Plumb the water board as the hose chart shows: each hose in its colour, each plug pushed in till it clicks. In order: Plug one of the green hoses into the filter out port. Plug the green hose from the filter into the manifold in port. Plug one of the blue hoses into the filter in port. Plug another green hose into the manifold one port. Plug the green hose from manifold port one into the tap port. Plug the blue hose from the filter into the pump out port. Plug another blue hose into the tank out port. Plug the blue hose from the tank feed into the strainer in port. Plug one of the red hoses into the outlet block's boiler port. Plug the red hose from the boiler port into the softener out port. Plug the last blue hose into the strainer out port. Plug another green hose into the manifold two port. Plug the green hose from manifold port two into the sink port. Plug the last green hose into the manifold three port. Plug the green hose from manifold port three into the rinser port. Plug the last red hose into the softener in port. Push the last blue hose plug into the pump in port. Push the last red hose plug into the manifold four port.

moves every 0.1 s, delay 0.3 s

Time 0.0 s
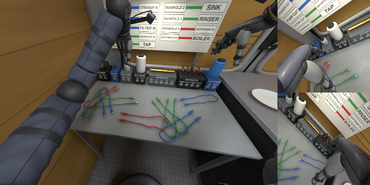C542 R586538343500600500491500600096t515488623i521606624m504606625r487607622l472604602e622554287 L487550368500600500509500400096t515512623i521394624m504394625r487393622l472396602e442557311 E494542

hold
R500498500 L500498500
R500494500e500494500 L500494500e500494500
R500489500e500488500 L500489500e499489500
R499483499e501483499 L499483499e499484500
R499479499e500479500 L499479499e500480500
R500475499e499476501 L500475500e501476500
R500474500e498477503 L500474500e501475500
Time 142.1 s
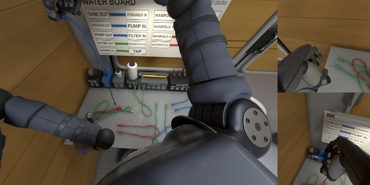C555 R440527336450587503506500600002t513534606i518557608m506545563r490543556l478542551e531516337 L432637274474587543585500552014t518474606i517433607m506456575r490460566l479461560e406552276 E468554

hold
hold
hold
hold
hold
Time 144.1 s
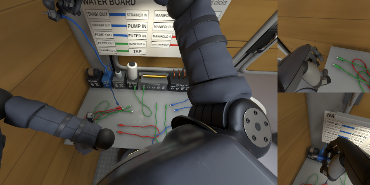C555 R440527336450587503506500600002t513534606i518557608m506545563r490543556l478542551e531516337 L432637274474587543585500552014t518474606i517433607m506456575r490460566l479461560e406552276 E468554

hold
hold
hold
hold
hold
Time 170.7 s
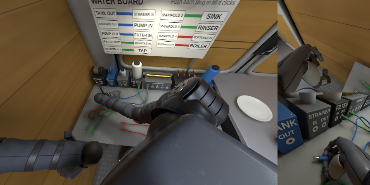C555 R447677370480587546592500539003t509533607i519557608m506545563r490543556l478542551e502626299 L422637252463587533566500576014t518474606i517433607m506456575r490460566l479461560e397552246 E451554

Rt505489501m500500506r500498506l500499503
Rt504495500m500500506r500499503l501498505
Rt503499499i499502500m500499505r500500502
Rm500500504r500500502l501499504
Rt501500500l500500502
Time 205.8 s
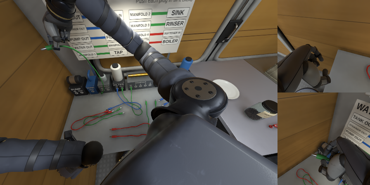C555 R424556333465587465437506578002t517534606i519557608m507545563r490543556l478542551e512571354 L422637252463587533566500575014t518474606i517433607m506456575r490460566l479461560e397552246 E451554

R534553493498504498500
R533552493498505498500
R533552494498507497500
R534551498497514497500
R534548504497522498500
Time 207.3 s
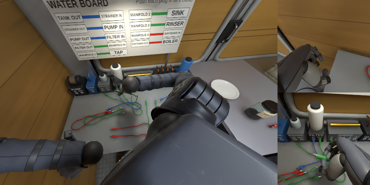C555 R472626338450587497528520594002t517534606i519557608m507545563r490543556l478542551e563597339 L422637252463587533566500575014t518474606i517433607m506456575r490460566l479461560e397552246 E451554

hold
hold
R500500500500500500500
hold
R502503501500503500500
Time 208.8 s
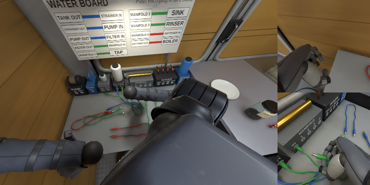C555 R492653352462586535590527533002t516534606i518557608m507545563r490543556l478542551e565617317 L422637252463587533566500575014t518474606i517433607m506456575r490460566l479461560e397552246 E451554

R497517528499501500500e480508494
R496512523e486503502
R497505513
hold
R500499500500500500500
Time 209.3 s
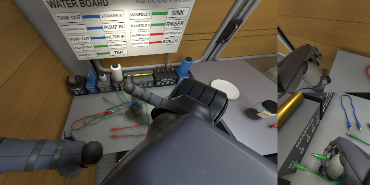C555 R496668369470587539595528513002t517534606i518557608m507545563r490543556l478542551e553627306 L422637252463587533566500576014t518474606i517433607m506456575r490460566l479461560e397552246 E451554

R500499500
hold
hold
hold
hold
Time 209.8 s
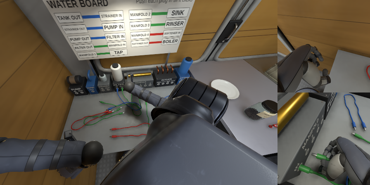C555 R495668371470587539595528513002t517534606i518557608m507545563r490543556l478542551e553627307 L422637252463587533566500575014t518474606i517433607m506456575r490460566l479461560e397552246 E451554

hold
hold
hold
hold
hold
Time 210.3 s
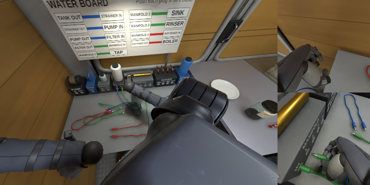C555 R495668371470587539595528513002t517534606i518557608m507545563r490543556l478542551e553627307 L422637252463587533566500576014t518474606i517433607m506456575r490460566l479461560e397552246 E451554

hold
hold
hold
R499500504498503499500
R498500508496505499500
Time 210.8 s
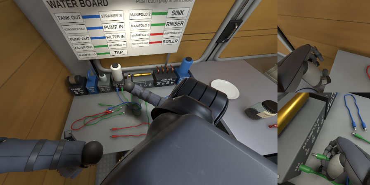C555 R495668371470587539595528513002t517534606i518557608m507545563r490543556l478542551e553627307 L422637252463587533566500576014t518474606i517433607m506456575r490460566l479461560e397552246 E451554

R498500508
R499500506499501500500
R499500506
R499500506
hold
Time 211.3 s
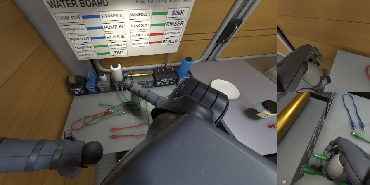C555 R495668374472589537596527508002t517534606i518557608m507545563r490543556l478542551e549626309 L422637252463587533566500576014t518474606i517433607m506456575r490460566l479461560e397552246 E451554

hold
R500499501
hold
hold
hold
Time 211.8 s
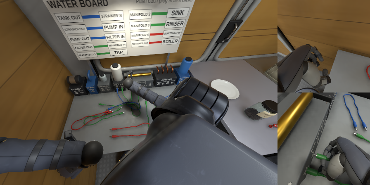C555 R494668375472589537596527507002t517534606i518557608m507545563r490543556l478542551e548626310 L422637252463587533566500575014t518474606i517433607m506456575r490460566l479461560e397552246 E451554

hold
hold
hold
hold
hold
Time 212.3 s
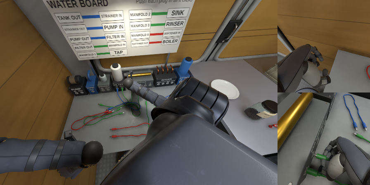C555 R495668376472589537596527507002t517534606i518557608m507545563r490543556l478542551e548626310 L422637252463587533566500575014t518474606i517433607m506456575r490460566l479461560e397552246 E451554

R499500502506501501500
R498500504510503501500t503520488i504481487e499504490
R498500507507502501500t504523485i505478484e493505491
R498500509503501500500e492503496
Rt503518490i504483489m500500502r500499502l500499501e496501499
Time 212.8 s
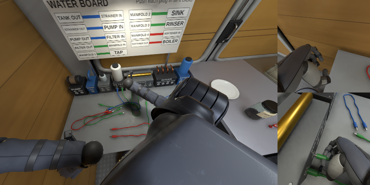C555 R494668376472587540596527508002t517534606i518557608m507545563r490543556l478542551e548627310 L422637252463587533566500575014t518474606i517433607m506456575r490460566l479461560e397552246 E451554

R499499501501499500500t502507497i501494496m500499507r500498506l501497503
R501500494502496500500t502499500i500503499m500499507r500499506l501499505
R503500487502495500500t501498500i499504499r500499504l500499504
R503500488501496500500m500500502r500500502
R501500494i500502500m500500502r500500502l500500502
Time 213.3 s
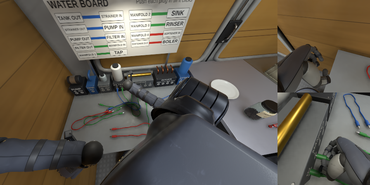C555 R494668378472584546596527509002t517534606i518558608m507544568r490541560l479540553e548628306 L422637252463587533566500576014t518474606i517433607m506456575r490460566l479461560e397552246 E451554

Ri500500501m500500502r500500502l500500502
Rt500504500i500496500m500500503r500499503l501499503
Rt500505500i500495500
Ri501495500
R500499500t500501500i501495500
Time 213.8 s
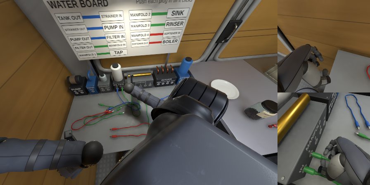C555 R495668374470583547595527514006t517532606i518562608m507543572r490541564l478540557e550628304 L422637252463587533566499576014t518474606i517433607m506456575r490460566l479461560e397552246 E451554

Rt500496500i501495500
Rt501502498i501495497
Rt502513492i503487491m500500498r500500498l500501498
Rt503522487i504481486m500500497r500500497l501500497
Rt503523485i505480484m500500497r500500497l501500497
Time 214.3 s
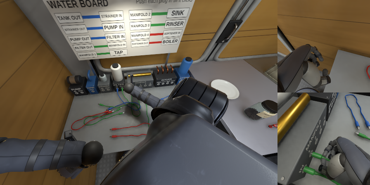C555 R495668374470583546595527513000t517534607i519555609m507543574r490540566l479539559e550628304 L422637252463587533566500575014t518474606i517433607m506456575r490460566l479461560e397552246 E451554

Ri505480485m500500497r500500497l501500497
R499500503t503522485i505479484m500500497r500500497
R499499507m500500497r500500497l500500498
R498499511i505478484m500500497r500500497l500500498
R497498515
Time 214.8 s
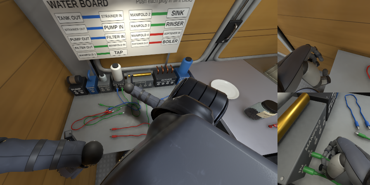C555 R495669374470583546595527513000t518537606i519555608m507544570r490540562l479539555e550628304 L422637252463587533566500575014t518474606i517433607m506456575r490460566l479461560e397552246 E451554

R497499516i505478483m500500497r500501497l500501498
R497498516501500501500
R497499515
R499499508m500501498r499501499l500501499
R500500501
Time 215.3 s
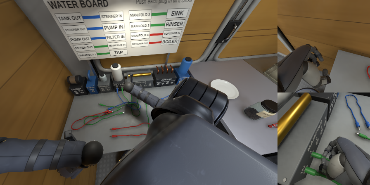C554 R494669376470584545595527513000t517538606i519555608m507544566r490540558l479540553e549628306 L422637253463586533566499575014t518474606i517433607m506456575r490460566l479461560e396552247 E451554

R500500499
Rt503522484r500502499l500501500
hold
hold
hold
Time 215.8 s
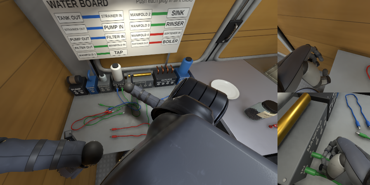C555 R495668374470583547595528513000t518537606i519555608m507545563r490542556l478541551e550629303 L422637252463587533566500575014t518474606i517433607m506456575r490460566l479461560e397552246 E451554

Rt502516491i503485489m500500502r500499502l500499501
Rt501502497i501499496m500499507r500499504l501499502
Rt500492501i499509499m499499507r500496507l501498507
Rt499490501i498511500m499500506r500498507
Rt499490501i498510501m500500506r500499505
Rt500496500i499504500m500499503r500501503l500500502
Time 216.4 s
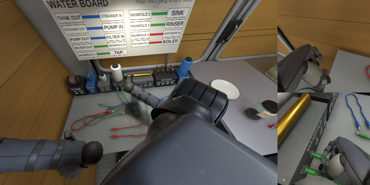C555 R495668375470583546595528513000t518538606i519555608m507544566r490542558l478541552e550629304 L422637252463587533566500576014t518474606i517433607m506456575r490460566l479461560e397552246 E451554

Rm500500502r500500502
Rt500501500i500499500
Rl500499501
R501498499
R503490494e502502495
R505481488500499500500e502504488
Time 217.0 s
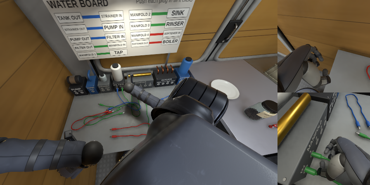C555 R495668375470583546595527513012t517528606i517566608m506543574r490540566l479540559e550628304 L422637252463587533566500575014t518474606i517433607m506456575r490460566l479461560e397552246 E451554

R497475480500494498500
R484475475501488497500t500498500i500501500
R468485476501482496500
R456496478502477495500i500501500
R450501479503475494500e485499510
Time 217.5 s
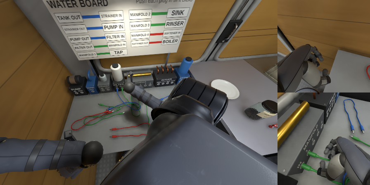C555 R494659368468584544595526520012t517528606i517566608m506543574r490540566l478539560e551629300 L422637252463587533566500575014t518474606i517433607m506456575r490460566l479461560e397552246 E451554

R448503479503475494500e482499512
R448503480503475495500e480499510
R448503480503475496500e479500508
R448503480504475497500e479499507
R449504479505475497500e479498507
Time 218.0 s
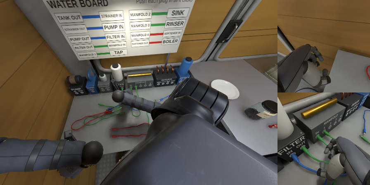C555 R465658354459586531576513564014t517526606i517567608m506544574r490540566l478539560e542629305 L422637252463587533566500576014t518474606i517433607m506456575r490460566l479461560e397552246 E451554

R450503480505475497500
R453502482504477498500
R463502485503482499500
R475502490503487500500
R488501495501493500500
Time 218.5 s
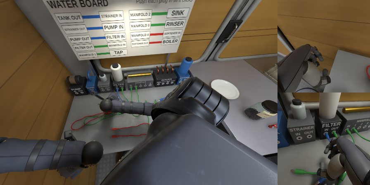C555 R437660343454587518539502592014t517526606i517567608m506544574r490540566l478539560e529628308 L422637252463587533566500576014t518474606i517433607m506456575r490460566l479461560e397552246 E451554

R497500498
R500500500
hold
R499501501
R494509502
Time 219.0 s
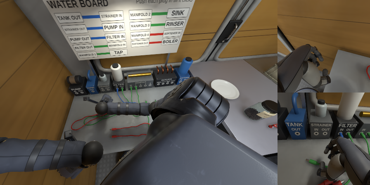C555 R430661340452587514528500596014t517526606i517567608m506544574r490540566l478539560e526628309 L422637252463587533566500575014t518474606i517433607m506456575r490460566l479461560e397552246 E451554

R488517504e490499500
R485523504e487499499
R486525504e487499497
R491523502e491500496
R496519501e495501497
R499516500e498501497
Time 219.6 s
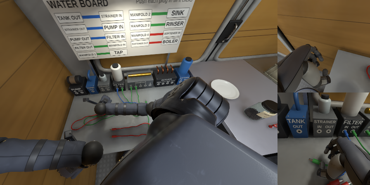C555 R425669342453587514528500596014t517526606i517567608m506544574r490540566l478539560e520628308 L422637252463587533566500576014t518474606i517433607m506456575r490460566l479461560e397552246 E451554

R500513500e499500497
R501508500e500500499
R501503500
hold
Rt500504500i500496500
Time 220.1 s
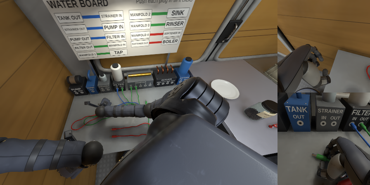C555 R423678342452587514528500596014t517526606i517567608m506544574r490540566l478539560e519628307 L422637252463587533566500576014t518474606i517433607m506456575r490460566l479461560e397552246 E451554

Rt500505500i500495500
hold
Ri501495500
Rt500502500i501495500
hold
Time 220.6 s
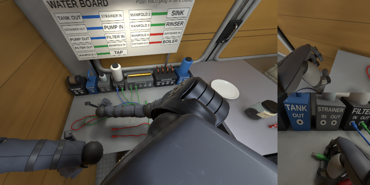C555 R423678342452587514528500596010t518529606i518564608m506544574r490540566l478539560e519628307 L422637252463587533566500575014t518474606i517433607m506456575r490460566l479461560e397552246 E451554

Ri499500500
Rt500502499i500497499r500500499l500500499
Rt500506497i501493497m500500497r500500497l501500497
R500499500t501510495i502489495
R500487500t501512494i503488493m500500497r500500497l501501497
